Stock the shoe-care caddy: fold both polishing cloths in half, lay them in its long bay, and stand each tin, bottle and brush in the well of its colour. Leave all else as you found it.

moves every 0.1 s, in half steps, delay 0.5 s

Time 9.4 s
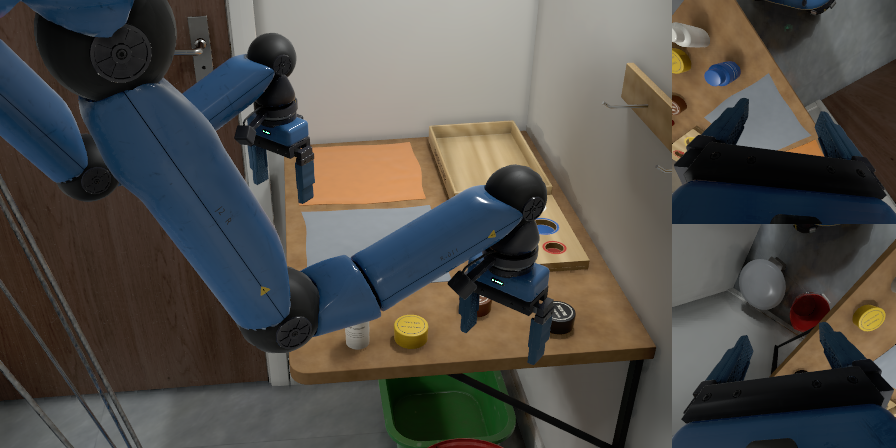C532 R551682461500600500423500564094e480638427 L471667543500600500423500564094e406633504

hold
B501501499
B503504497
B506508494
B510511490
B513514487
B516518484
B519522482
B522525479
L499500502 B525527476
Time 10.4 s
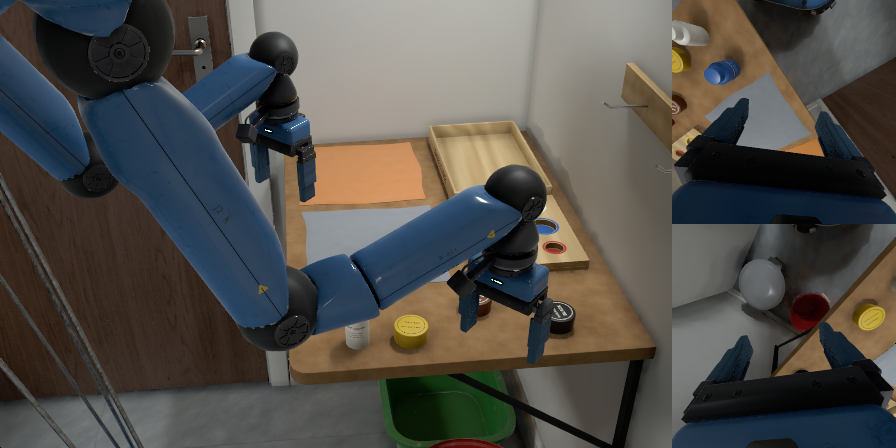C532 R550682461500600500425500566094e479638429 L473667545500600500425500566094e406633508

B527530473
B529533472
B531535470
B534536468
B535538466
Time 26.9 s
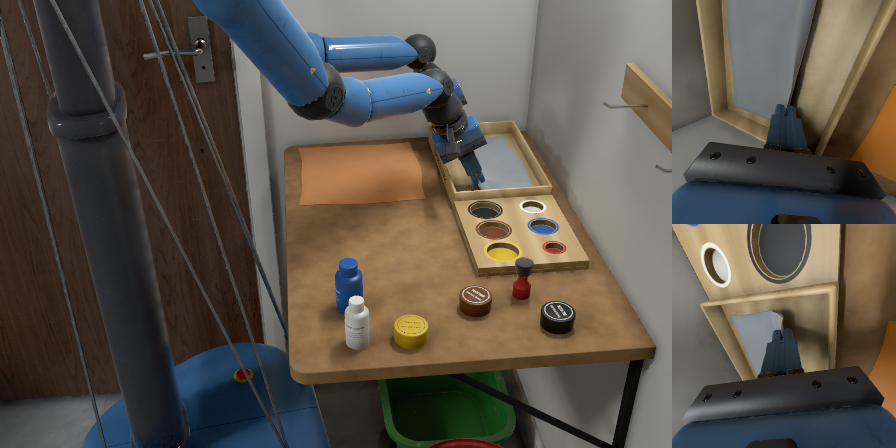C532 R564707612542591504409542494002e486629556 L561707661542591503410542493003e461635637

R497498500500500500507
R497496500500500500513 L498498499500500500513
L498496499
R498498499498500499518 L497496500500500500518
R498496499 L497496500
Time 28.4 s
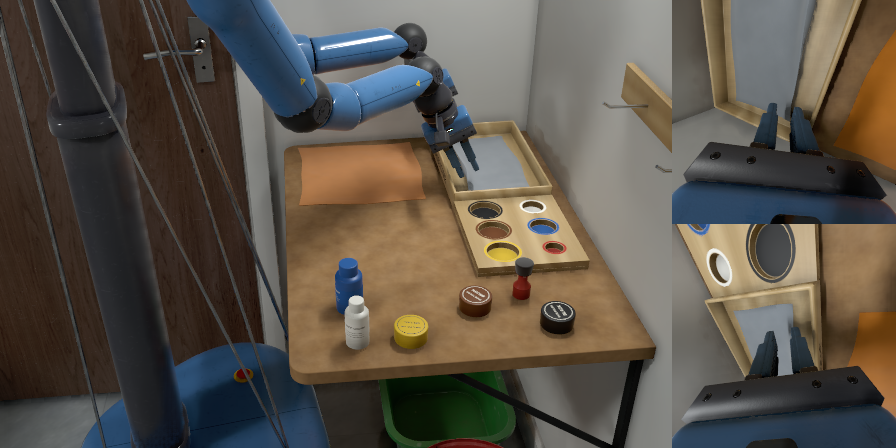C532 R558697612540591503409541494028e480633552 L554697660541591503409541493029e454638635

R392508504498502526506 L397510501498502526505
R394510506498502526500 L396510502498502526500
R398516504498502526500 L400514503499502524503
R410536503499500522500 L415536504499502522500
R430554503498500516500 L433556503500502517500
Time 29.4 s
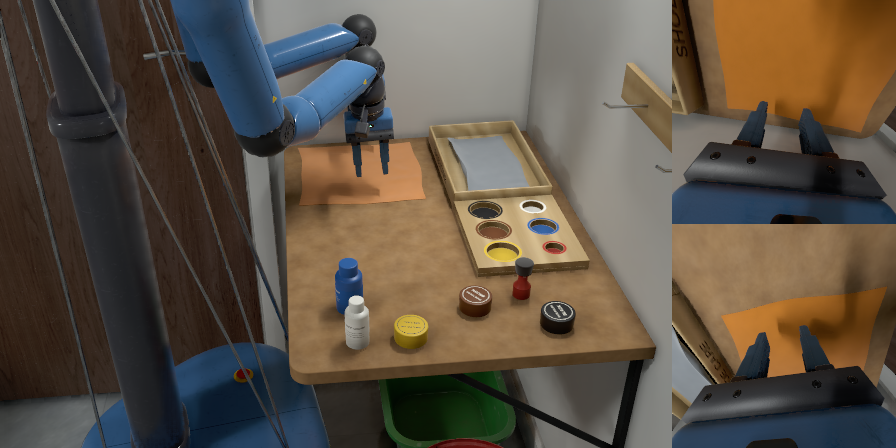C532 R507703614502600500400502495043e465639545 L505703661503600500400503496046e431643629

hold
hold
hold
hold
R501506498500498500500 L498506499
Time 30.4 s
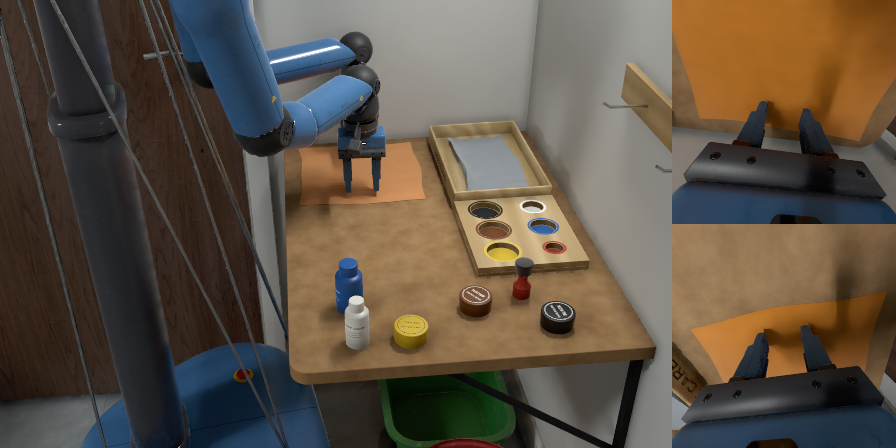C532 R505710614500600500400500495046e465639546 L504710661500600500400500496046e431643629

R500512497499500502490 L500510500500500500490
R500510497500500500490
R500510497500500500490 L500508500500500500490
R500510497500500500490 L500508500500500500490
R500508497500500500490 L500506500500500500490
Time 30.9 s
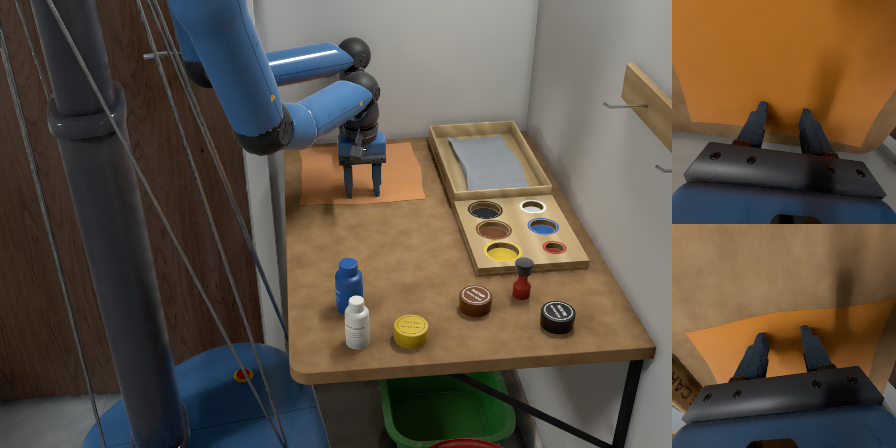C532 R505712613500600500400500494040e466638546 L503712661500600501400500494046e431643629

R501508498498500499490 L500506500500500500490
R501508498498500499490 L502508501500500500490
R501508498500500500492 L502508501500500500490
R502510497500500500493 L502508501500500500490
L502508501500500500490
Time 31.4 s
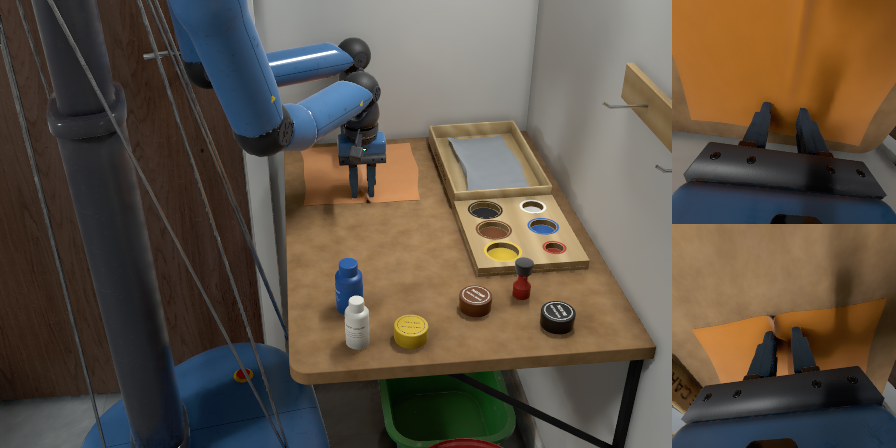C532 R505712613500600500400500494022e465639546 L502712661500600501400500494029e430643628

L502506501499500502494
R502508497 L502508501499500502494
L502508501500500500500
R502510497
hold
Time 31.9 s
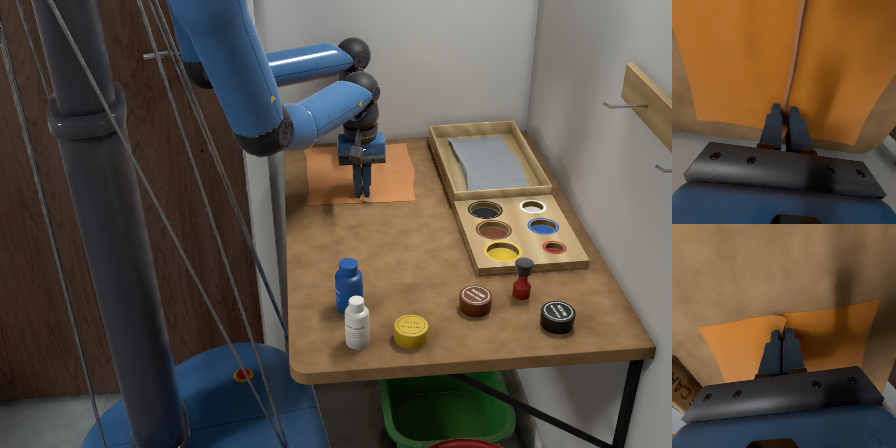C532 R505712613500600500400500494007e465639546 L503712661500600501400500494012e430643628

hold
hold
hold
hold
R502508497
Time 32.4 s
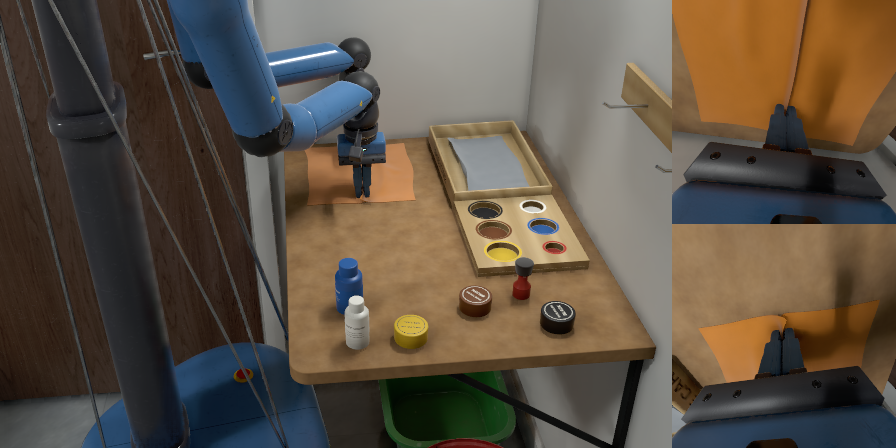C532 R505712613500600500400500494006e465639546 L503712661500600500400500494004e431643628

hold
R502510497
hold
hold
hold
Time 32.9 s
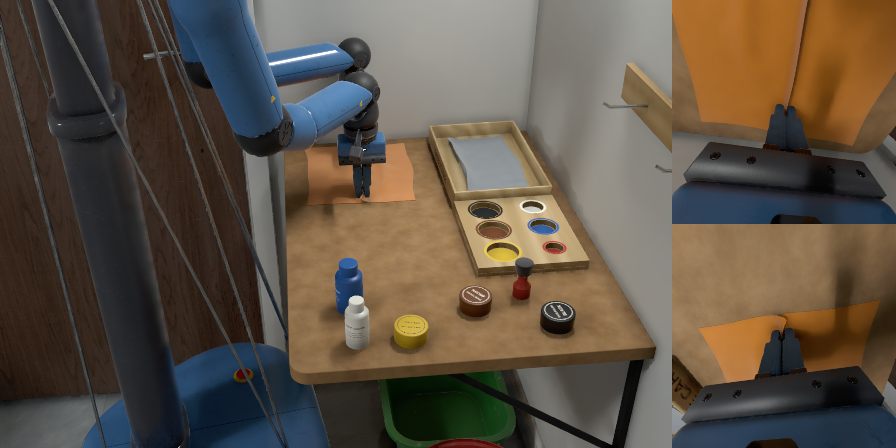C532 R505712613500600500400500494006e465639546 L503712661500600500400500494004e431643628

hold
hold
hold
hold
R502508497
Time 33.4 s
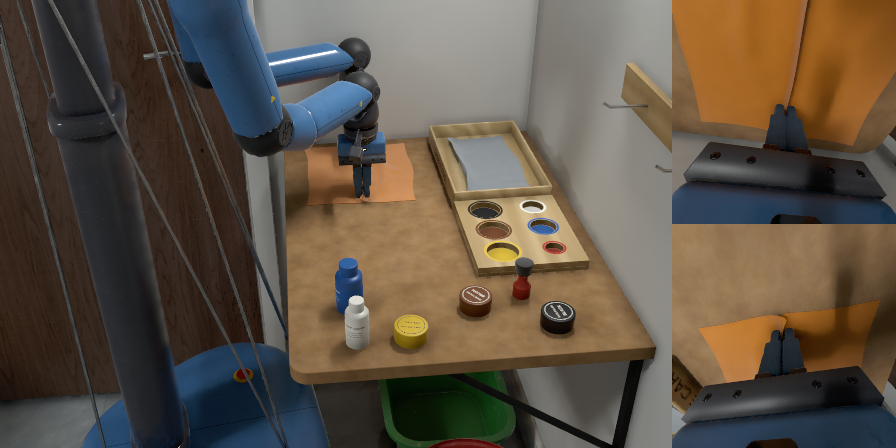C532 R505712613500600500400500494006e465639546 L503712661500600500400500494004e431643628

hold
R501510498
hold
hold
hold
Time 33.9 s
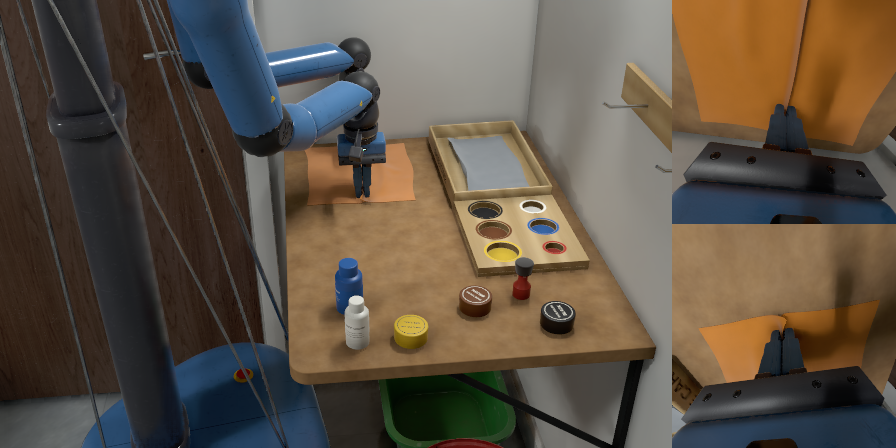C532 R505712613500600500400500494006e465639546 L503712661500600500400500494004e431643628

hold
hold
R502508497
hold
hold
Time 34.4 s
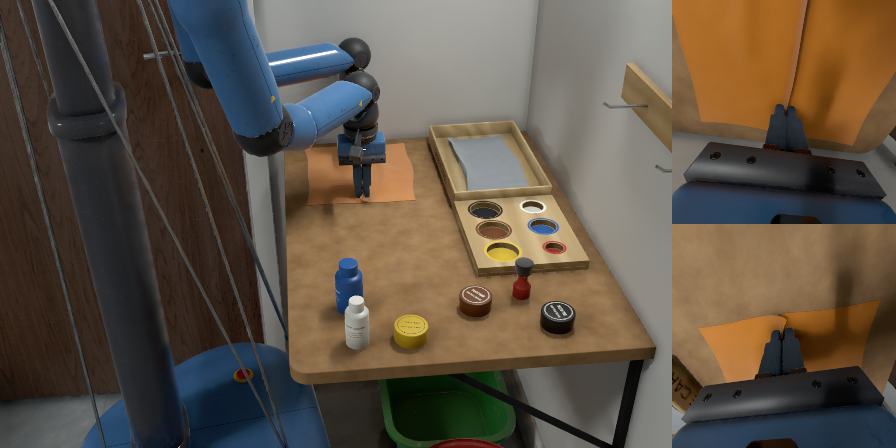C532 R505712613500600500400500494006e465639546 L503712661500600500400500494004e431643628

R502510497
hold
hold
hold
hold
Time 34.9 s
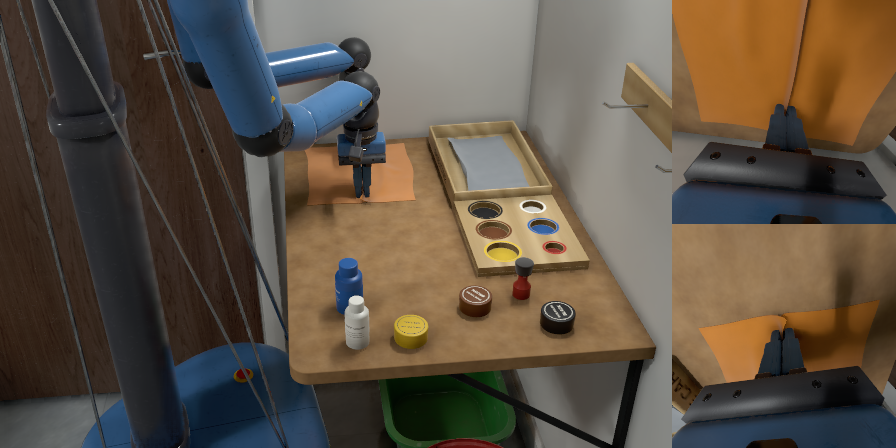C532 R505712613500600500400500494006e465639546 L503712661500600500400500494004e431643628

hold
hold
hold
R502508497
hold
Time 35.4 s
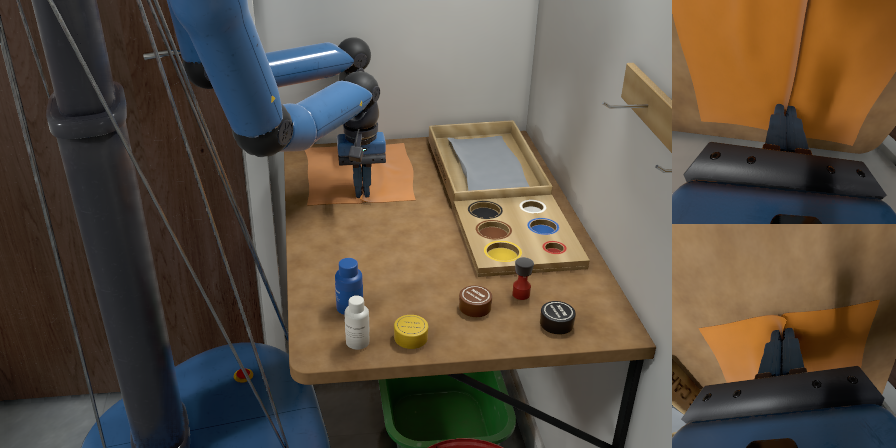C532 R505712613500600500400500494006e465639546 L503712661500600500400500494004e431643628

hold
R504484498500500497500 L502484501500500497500
R507460498500500493500 L506458502500500493500
R510434500501500488495 L509432502501500488495
R508418499500500487500 L508418499501500488500
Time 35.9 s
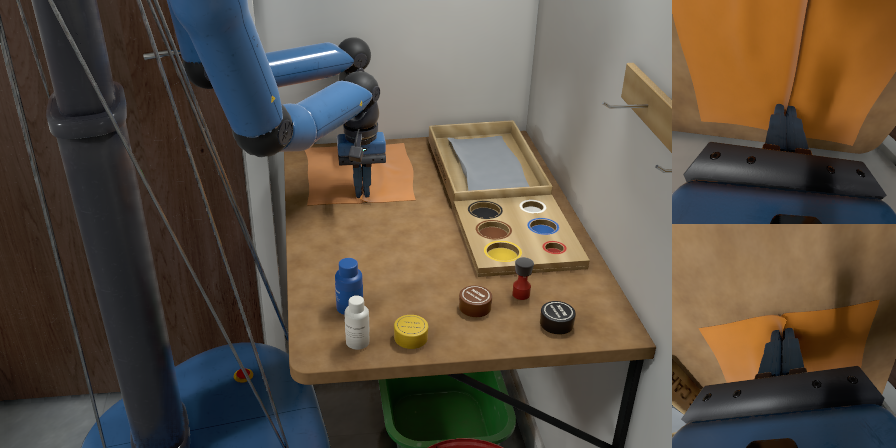C532 R505712613500600500400500494006e465639546 L503712661500600500400500494004e431643628

R508412499500500487500 L510412500500500487500
R514414498499500484500 L514414501501500486500
R530416500499500482500 L527418500500500483500
R547422500501500478500 L544422501501498478500
R571432498500500473500 L570430500500498473500
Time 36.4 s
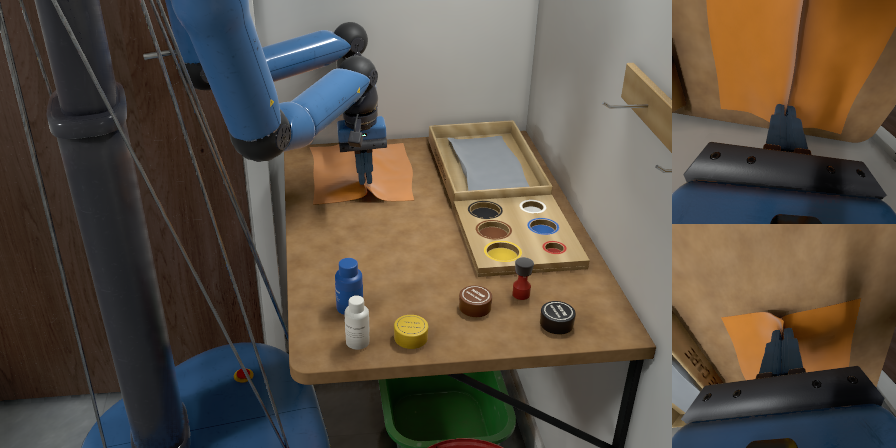C532 R507699613507600501400508494004e463640543 L504699661507600501400508494003e427643627

R591442495501498468500 L587442497501498468500
R602456496502498471500 L600456497502498471500
R607470497501500476500 L604470498502500477500
R610482497500500480500 L608482498503500480500
R608490498501500486500 L608490498502500484500
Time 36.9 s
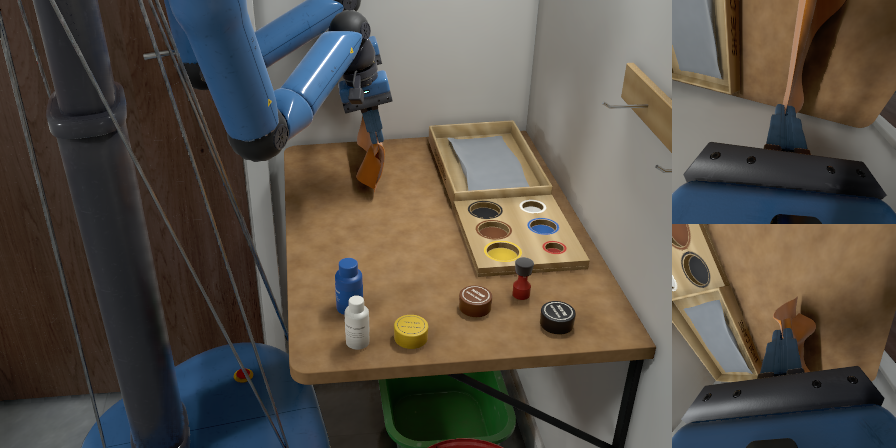C532 R518677613527596501404527494002e464639544 L515677661526596502404527493002e430643628

R606496499501500488500 L606496499501500488500
R604500500502500491500 L604500500500500493500
R599504501502500494500 L599504501499500494500
R593506502 L595506503
R591508505 L591508505
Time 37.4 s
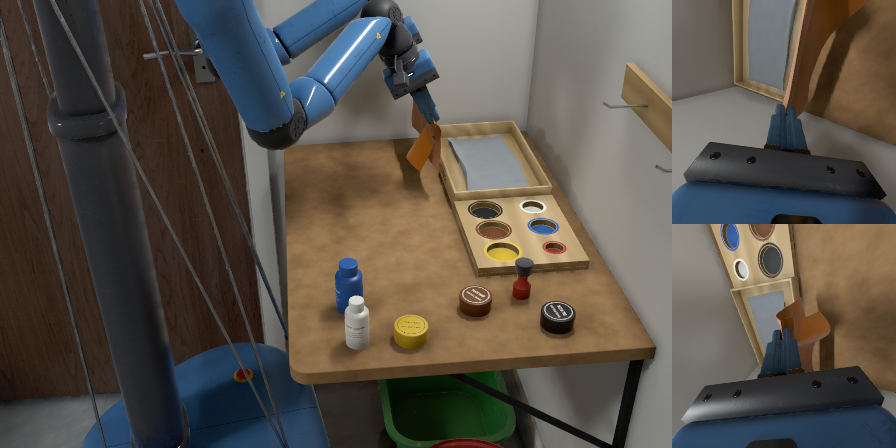C532 R547669612546589503411546494002e473636549 L543669661546589503411546494002e445641633

R590508507 L590510507501500498500
R590510507 L588510509
R584512508 L584512508
R562520504 L564520505
R536530502 L535530503
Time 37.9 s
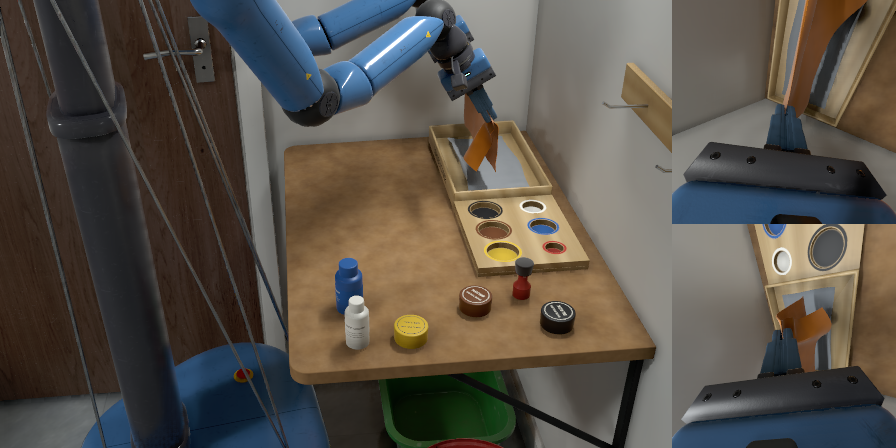C532 R575670613549587503413550494002e488628556 L571670661549587503413549493002e466633638

R507534500 L506534502
R483536500 L483536500
R464538498 L466536499
R457534498 L457534498
R452534497 L452536497
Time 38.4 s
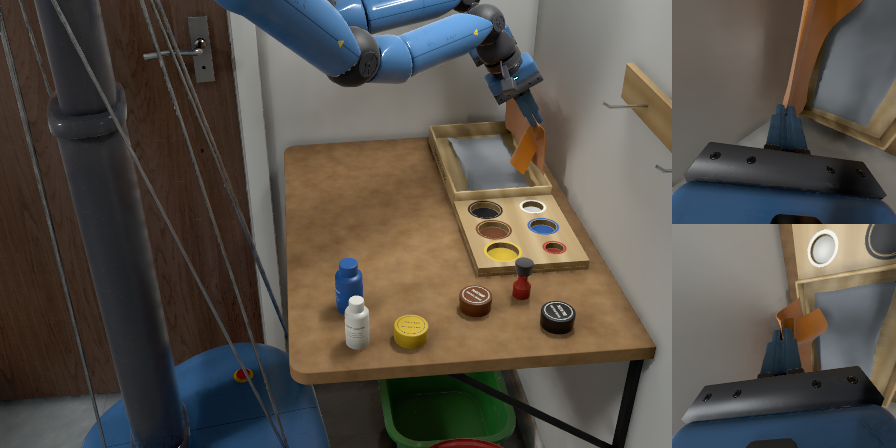C532 R594675614549587503413550494002e503615563 L590675663550587503413550494002e483621641

R452536497499500502500 L452538497500500503500
R455540497498500503500 L455540497501500506500
R455542497499500504500 L457540498
R455544497501500506500 L457542498499498504500
R455544497501500506500 L455544497498498506500
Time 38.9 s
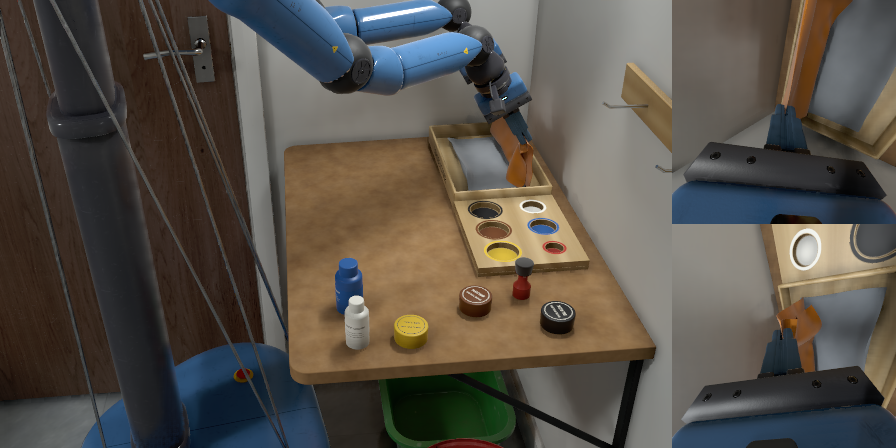C532 R585685614550587504413550494002e496621560 L581685662550587503414550494002e475627639

R455542497498500506500 L455544497501500506500
R455542497498500506500 L455542497501500506500
R461538496499500504500 L460536497499500504500
R468530496500500503500 L468530499499500504500
R483516500500500503500 L483518500
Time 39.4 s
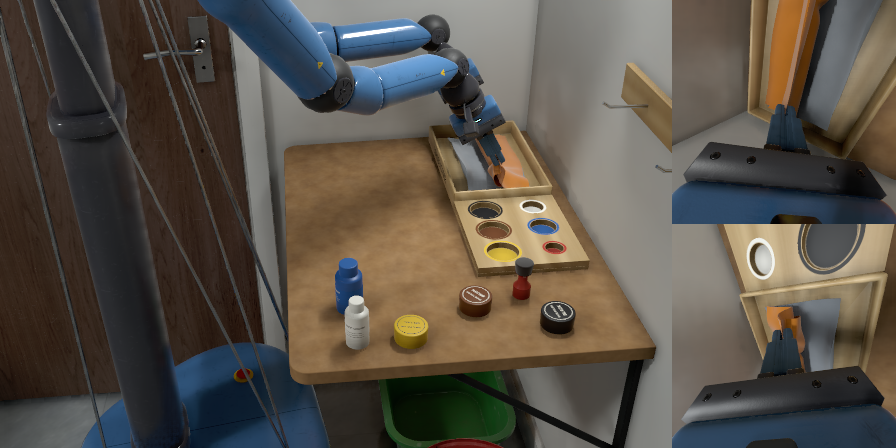C532 R573697613546589503411546494002e489626557 L569697661546589503411546493002e466633638

R496506499
hold
hold
hold
R498498499500500500510 L498498499500500500510
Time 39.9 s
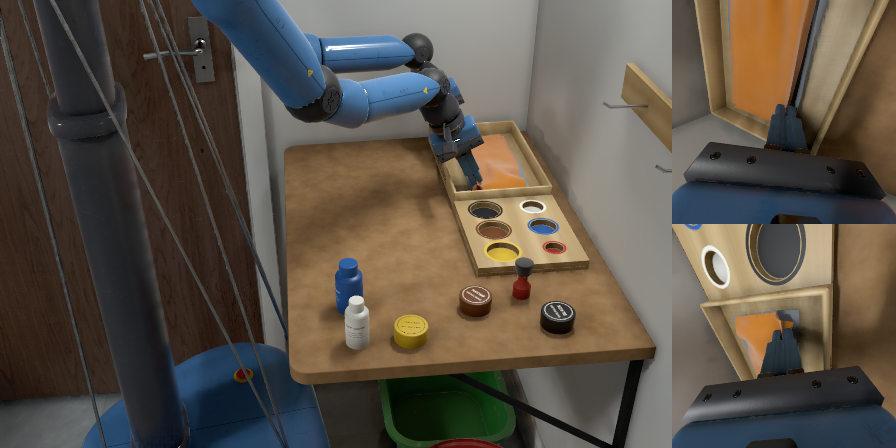C532 R564706612543590503410543493002e485629556 L560706661542591503410542493002e460636636

R497496500500500500514 L497496500500500500514
L497496500
R498496499500500500519 L498496499500500500519
R496494499 L498494499
R496488499 L497488500
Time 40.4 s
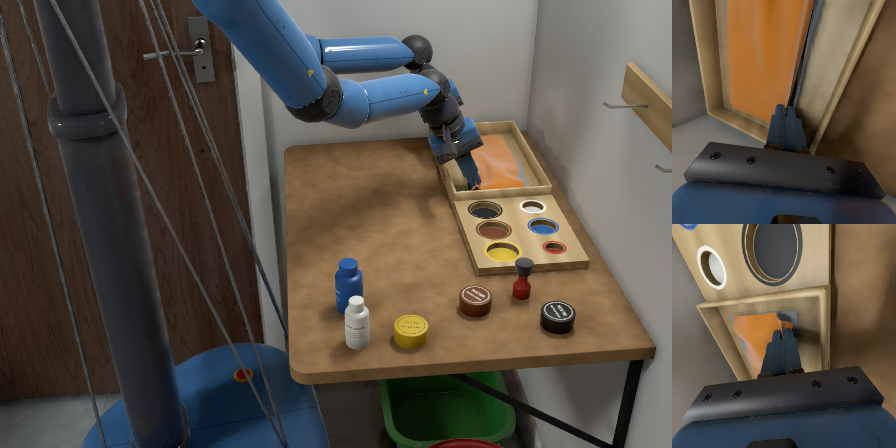C532 R564706612542591503410542493002e485629556 L560706661542591503410542493002e460636636

R490470500 L490470500
R484452498 L484452498500500500503
R478448489501506498500 L475448496
R477452478502514497505 L471452496500500503504
R476466465506522495500 L474468495
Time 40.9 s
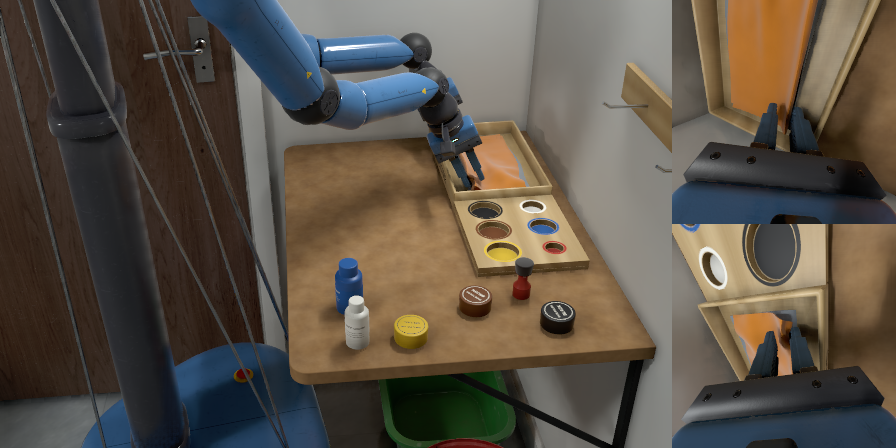C532 R563704612542591503410542493021e484630555 L559704661542591503410542493021e459636636

R476480455508530493507 L482484497500500503504
R477490448509534492500 L484492498499500504500
R477494448509534492500 L485492496499500504503
R475496446509534492500 L482494497
R475494446509534492503 L481494496500500503504
